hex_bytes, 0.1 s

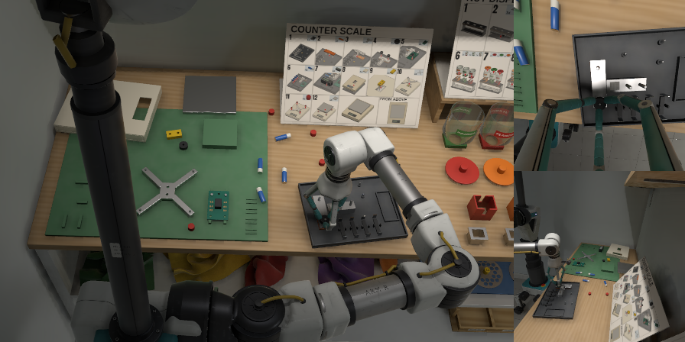R 241 1341 825, -1 100 0, 91 0 -42, 18, tips 0 -15 198, 14 9 199, -13 7 198. Base. Camera 2161, 4 81 59, 100 -5 0

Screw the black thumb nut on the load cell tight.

8007FF7FA7F8806A99E05800800800800800800800800800800800800
